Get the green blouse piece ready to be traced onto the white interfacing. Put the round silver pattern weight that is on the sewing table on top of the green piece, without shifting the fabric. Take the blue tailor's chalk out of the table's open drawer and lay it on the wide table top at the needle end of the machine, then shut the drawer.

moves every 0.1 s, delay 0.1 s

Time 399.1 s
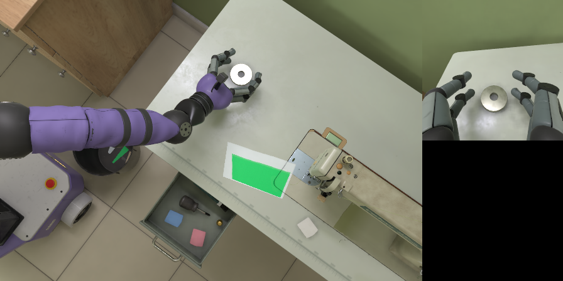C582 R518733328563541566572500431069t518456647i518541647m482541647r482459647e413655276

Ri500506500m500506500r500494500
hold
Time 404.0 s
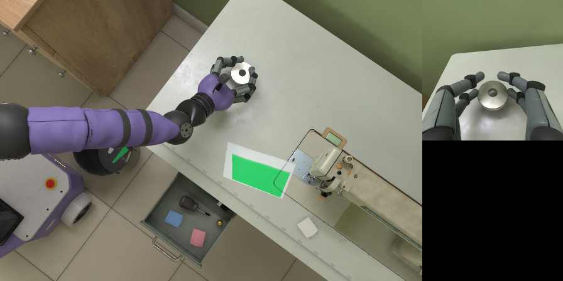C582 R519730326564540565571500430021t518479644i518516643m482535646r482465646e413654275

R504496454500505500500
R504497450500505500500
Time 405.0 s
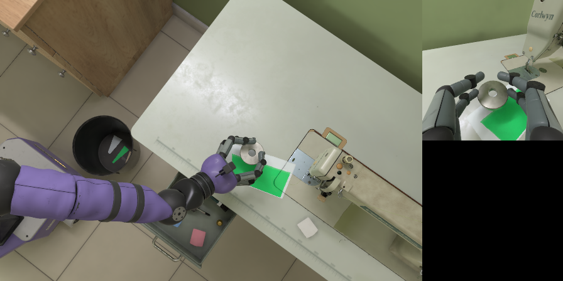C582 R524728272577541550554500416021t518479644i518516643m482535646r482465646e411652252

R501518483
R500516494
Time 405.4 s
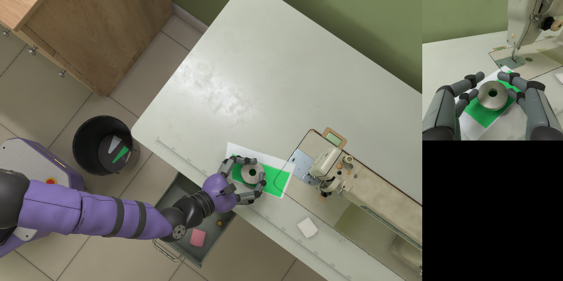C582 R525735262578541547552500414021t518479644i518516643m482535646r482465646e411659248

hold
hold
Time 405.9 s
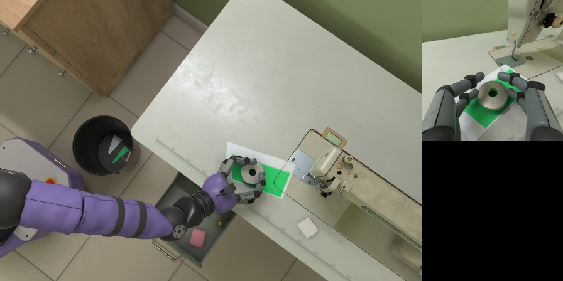C582 R525736263578541547552500414021t518479644i518516643m482535646r482465646e411660248

R499503500
R499503500
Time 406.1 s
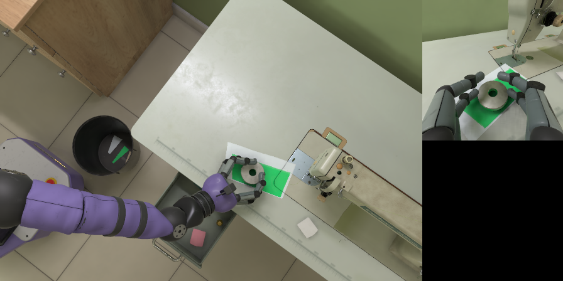C582 R525736263578541547552500414021t518479644i518516643m482535646r482465646e411660248

R500503500
R500503500
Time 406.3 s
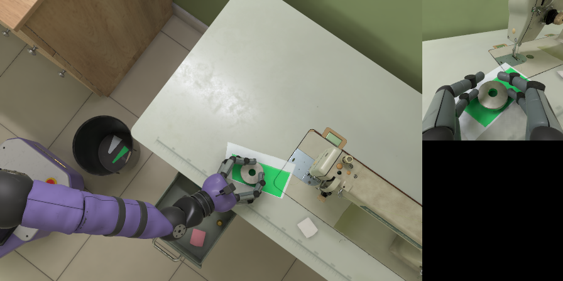C582 R525737263578541547552500414021t518479644i518516643m482535646r482465646e411661248

R500503500
R500503499
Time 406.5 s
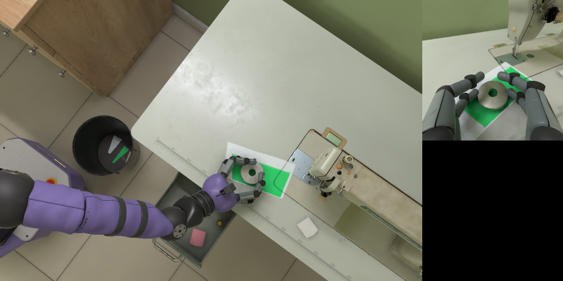C582 R525738263578541547552500414021t518479644i518516643m482535646r482465646e411662248

R499503499t500508498i500492498m500473494r500527494
R499505500
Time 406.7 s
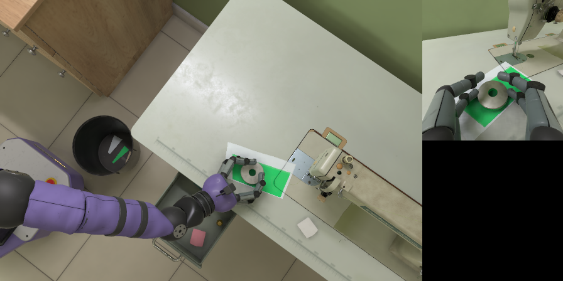C582 R525738263578540547552500414021t518479644i518516643m482534646r482465646e411662248

hold
R500500500t500504499i500496499m500472493r500529493
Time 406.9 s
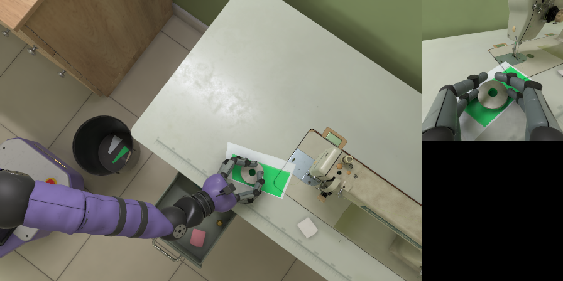C582 R525738263578540547552500414008t518486642i518510641m482534647r482465646e411663248

R500500500t500503500m500471493
Ri500498500r500530493
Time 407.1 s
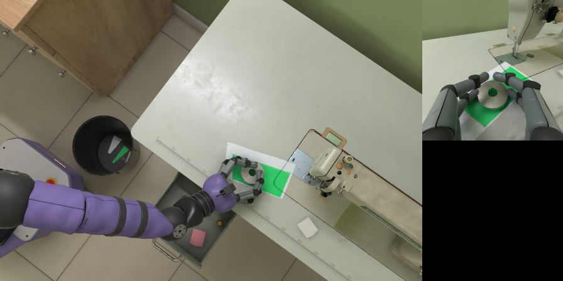C582 R525738263578541547552500414005t518488642i518508641m482534647r482466647e411662248

Rm500470492
Rt500502500i500498500m500469492r500531492
hold
R500500500
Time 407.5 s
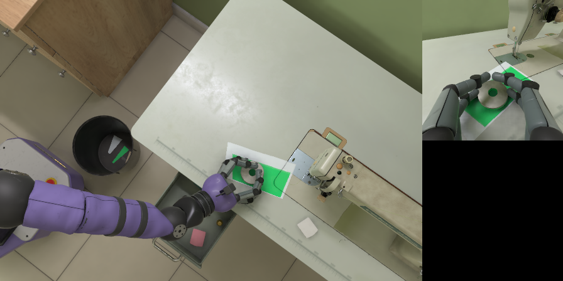C582 R525738263578541547552500414000t518490642i518506641m482534647r482466647e411662248

R500499500t500501500i500498500m500468492r500532492
R500498500i500499500m500469492r500531492
Rt500491503i500509503m500479496r500521496
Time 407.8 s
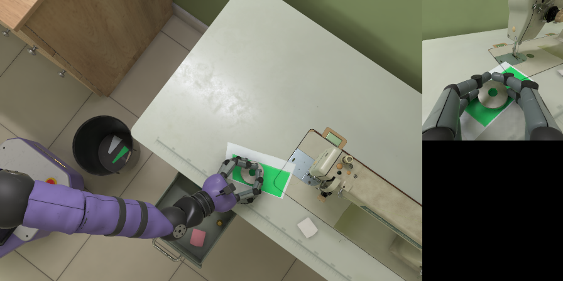C582 R525738263578541547552500414000t518491642i518506641m482534647r482466647e411662248

Rt500477504i500526505m500496498r500503498
Rt500469504i500535505m500507499r500493499
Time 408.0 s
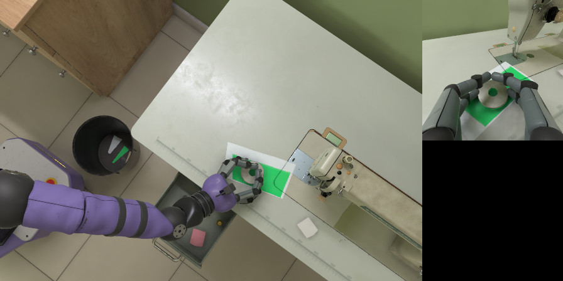C582 R525738263578541547551500414001t518489643i518507642m482535648r482466647e411662248

Rt500476502i500529503m500508499r500491499
Rt500487500m500509499r500491500
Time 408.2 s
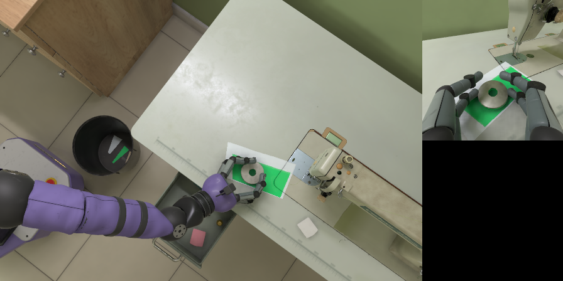C582 R525738263578541547552500414040t518470646i518526646m482536647r482464647e411662248

Rm500504500r500496500
Rm500501500
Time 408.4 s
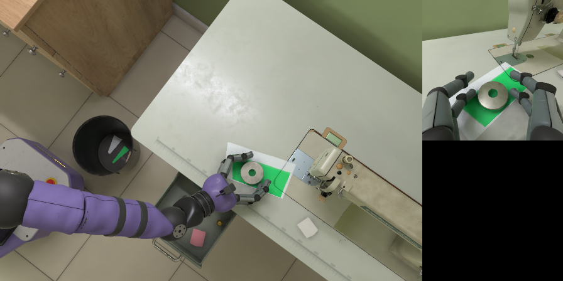C582 R525738263578541547552500414066t518459647i518540647m482542647r482458647e411662248

Rt500497500i500504500m500502500r500498500
R500498500t500497500m500503500r500497500
R500496500t500497500
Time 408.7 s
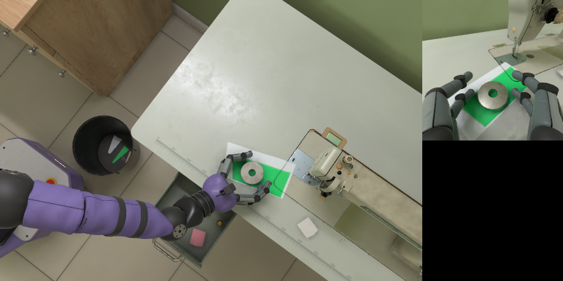C582 R525738263578541547552500414070t518457647i518543647m482543647r482457647e411662248

R500494500
R500492500
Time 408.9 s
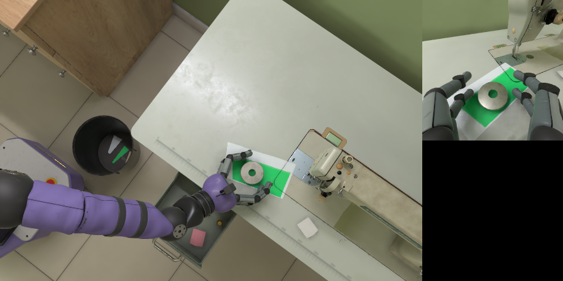C582 R525737263578541547552500414074t518455647i518545647m482545647r482454647e411661248

R500488500
R500486500
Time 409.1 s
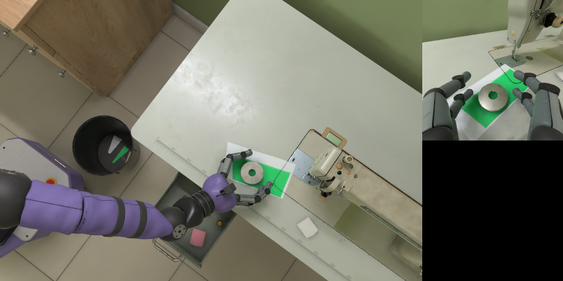C582 R525735263578541547552500414075t518454647i518545647m482546647r482454647e411660248

R499487500
R499490500
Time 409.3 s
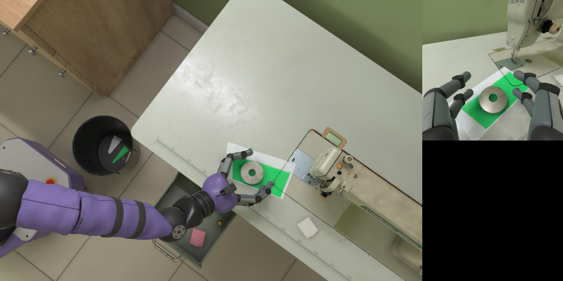C582 R525732263578541547552500414075t518454647i518545647m482546647r482454647e411657248

R500494500
hold
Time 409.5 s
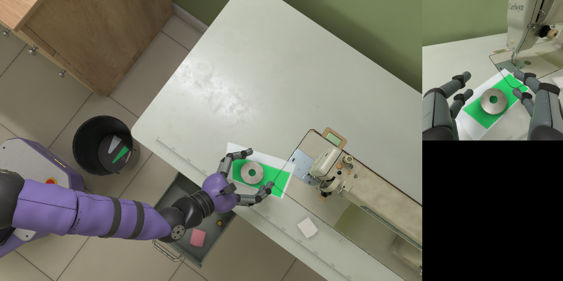C582 R525730263578541547552500414075t518454647i518545647m482546647r482454647e410655248

R500500500
hold
Ri500501500
Rt500495501i500506501m500505501r500495501
Rt500489502i500515502m500514502r500486502
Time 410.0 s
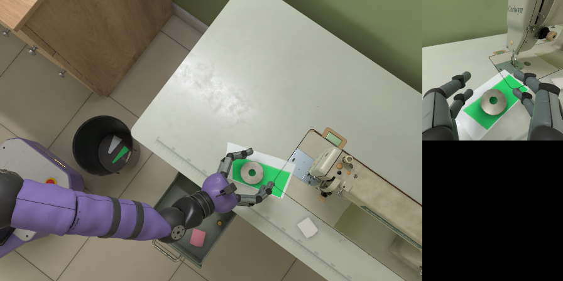C582 R525729263578541547552500414075t518454647i518545647m482546647r482454647e410655248

Rt500479502i500523501m500523501r500477501
Rt500477499i500522499m500522499r500478499
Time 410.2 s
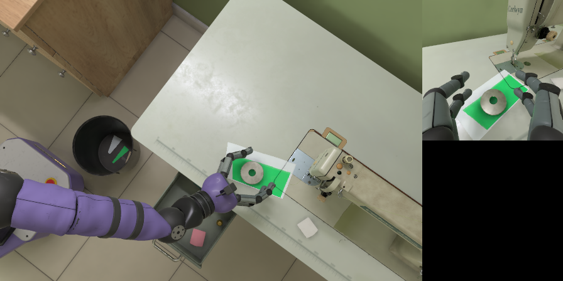C582 R525729263578541547552500414087t518449648i518552648m482551648r482449648e410655248

Rt500485498i500514498m500515498r500485498
Rt500492498
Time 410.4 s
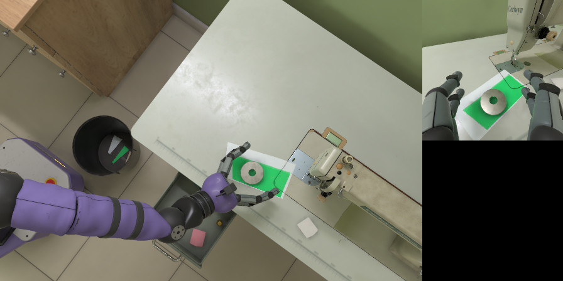C582 R525729263578541547552500414119t518433649i518568648m482568648r482432648e410655248

Rm500502499r500498499
Rt500499500
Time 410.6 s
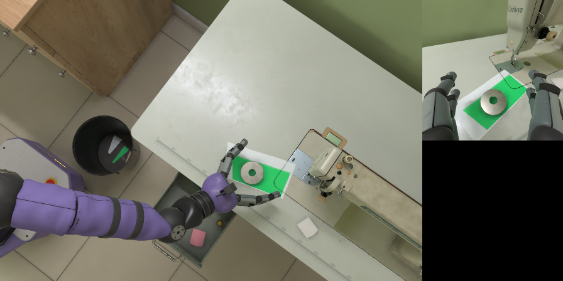C582 R525729263578541547552500414126t518427647i518573647m482574647r482426647e410655248

R499499499t500504500i500497500m500497500r500503500
R495499495498499502500t500505501i500495502m500495502r500505502
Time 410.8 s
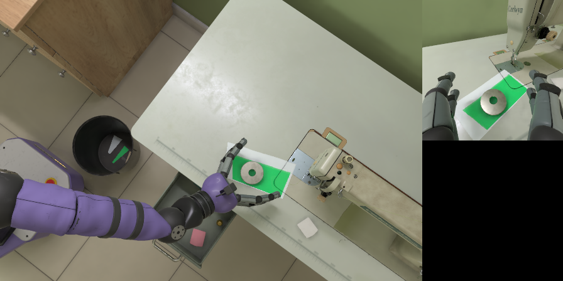C582 R525729263578541547552500414126t518425647i518573647m482574647r482426647e410655248

R489497490497498504500t500509503i500489504m500489504r500511504
R481496485495496507500t500503499i500497499m500496499r500504499
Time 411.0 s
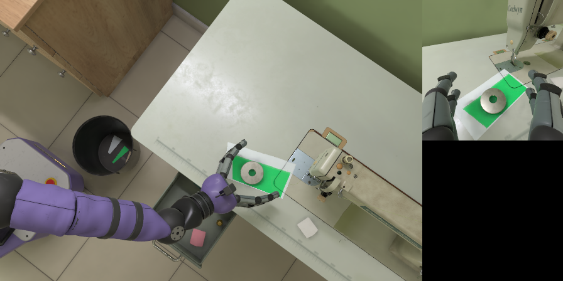C582 R524729262577542547552500415126t518429647i518571647m482571647r482429647e410654248

R475494480493494509500t500505499i500494498m500493498r500506498
R471495476492494511500t500507498i500496497m500495497r500505497
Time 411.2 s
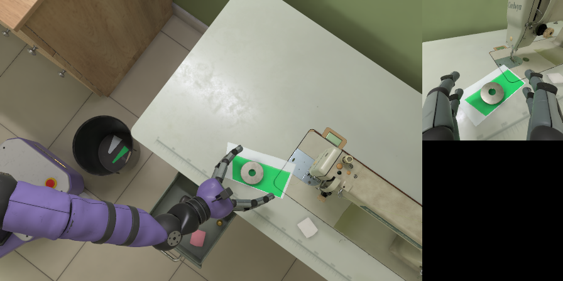C582 R520729259574548548554499416116t518434649i518565649m482565649r482435649e409650248

R468497474491493512500t500509500i500492499m500491499r500509499
R467499474490492512500t500508500i500490500m500489500r500511500
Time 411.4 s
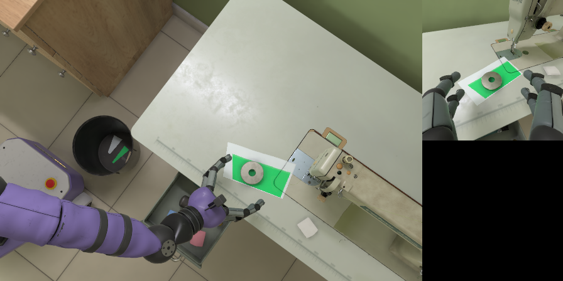C582 R513728253568556548558499419110t518436647i518563647m482562647r482438647e407644247

R467501473490493511500t500507500i500489500m500488500r500512500
R467505473489493511500t500506500i500489500m500489500r500511500
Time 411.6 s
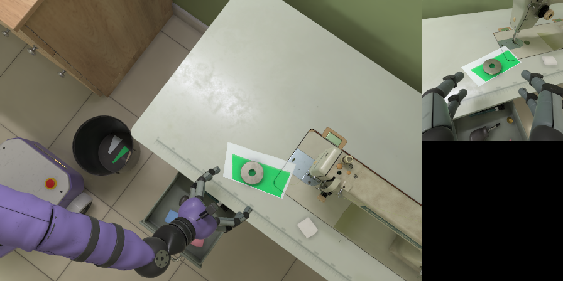C582 R505728247560565547563498422099t518442647i518557647m482556647r482444647e406640247

R468509474488493510500t500506500i500496500m500495500r500505500
R468513475488493509500t500507500i500496500m500496500r500504500
